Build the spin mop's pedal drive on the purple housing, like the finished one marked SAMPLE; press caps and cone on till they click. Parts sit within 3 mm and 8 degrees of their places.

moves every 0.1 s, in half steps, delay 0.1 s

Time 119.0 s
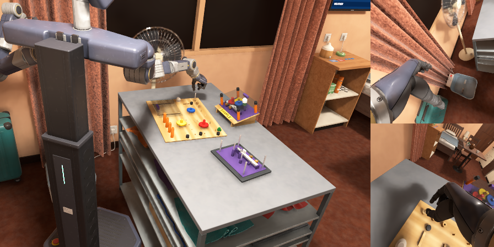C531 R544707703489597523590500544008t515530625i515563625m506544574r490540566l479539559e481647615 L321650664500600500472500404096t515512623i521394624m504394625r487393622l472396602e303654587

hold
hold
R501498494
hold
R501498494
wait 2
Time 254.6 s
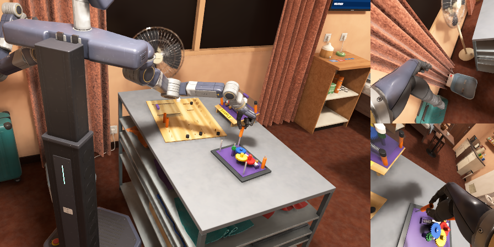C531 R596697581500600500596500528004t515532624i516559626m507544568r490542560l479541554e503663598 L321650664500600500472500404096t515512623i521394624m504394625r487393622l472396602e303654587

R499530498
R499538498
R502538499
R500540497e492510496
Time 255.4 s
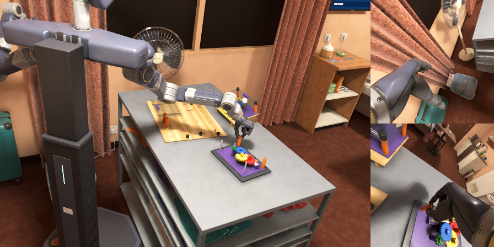C531 R596712581499600500596501528005t515531624i516557625m507544568r490542560l479541554e500668595 L321650664500600500472500404096t515512623i521394624m504394625r487393622l472396602e303654587

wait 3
Rt500503500i500498500
Rt500501500i500500501
Rt500499500i500502500
Rt500497499i500503499
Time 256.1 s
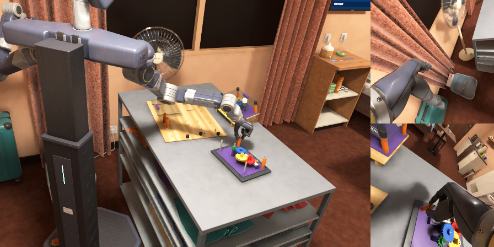C531 R596712581500600500596500528007t515530625i516558626m507544568r490542560l479541554e500669595 L321650664500600500472500404096t515512623i521394624m504394625r487393622l472396602e303654587

Rt500496499i499504499
Ri499504500
Rt500499500i499505500m500500502r500500502l500500501
Rt500502500m500499503r500498503l500498503
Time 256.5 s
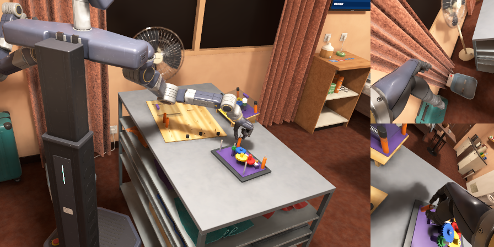C531 R596712581500600500596500528012t515526624i515563625m507544568r490541560l479541554e500669595 L321650664500600500472500404096t515512623i521394624m504394625r487393622l472396602e303654587

Rm500499504r500498503
Rm500499503r500499503l500499503
Rm500500502
Rm499500502r500500502l500500502
hold
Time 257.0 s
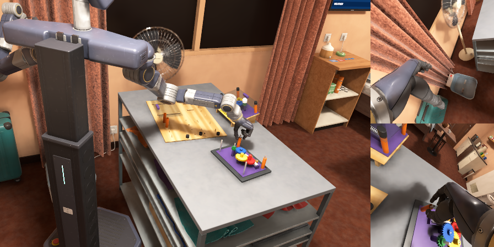C531 R596712581500600500596500528011t515528624i515565625m506543573r490540565l479539559e500669595 L321650664500600500472500404096t515512623i521394624m504394625r487393622l472396602e303654587

R499482498t500498500i500502500
R499452498
R479438505500502500500
R447446516500508500500e457492529
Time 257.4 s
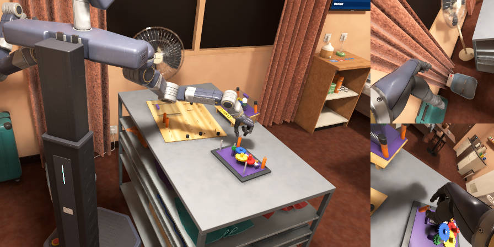C531 R595704581500600500596500527014t515526624i515567625m506543574r490540565l478539559e500667597 L321650664500600500472500404096t515512623i521394624m504394625r487393622l472396602e303654587

R421466528500512500500e424504531
R408486533500514500500e405514523
R403498534501516502500
R403500534501516502500
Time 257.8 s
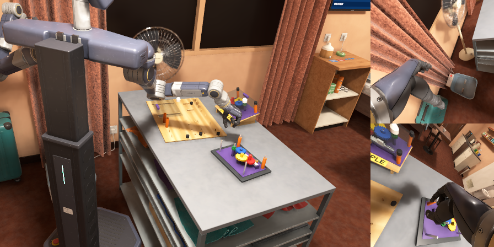C531 R576700589500600500599499517014t515526624i515567625m506543574r490540565l478539559e480669602 L321650664500600500472500404096t515512623i521394624m504394625r487393622l472396602e303654587

R404502535498516501500
R404502535498516501500e388504490
R403502534500514503500e391496486
R403500534500514503500e393492477
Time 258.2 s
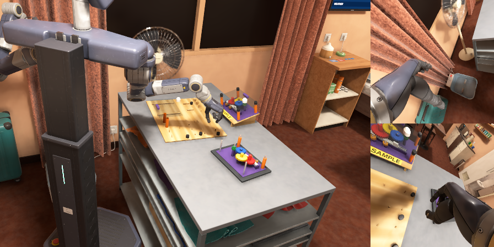C531 R552700598501600500600499504014t515526624i515567625m506543574r490540565l478539559e455671599 L321650664500600500472500404096t515512623i521394624m504394625r487393622l472396602e303654587

R403500534501516502500e396488470
R404502535501516502500e400482465
R404502535500516503500
R404502535498516501500
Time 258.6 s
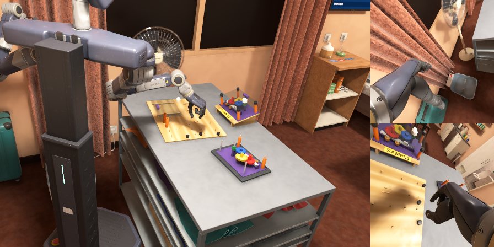C531 R534700605500600501600500494014t515526624i515567625m506543574r490540565l478539559e434668591 L321650664500600500472500404096t515512623i521394624m504394625r487393622l472396602e303654587

R404502535498516501500
R403502537500516503500
R406504534500514503500
R410506534498514501500
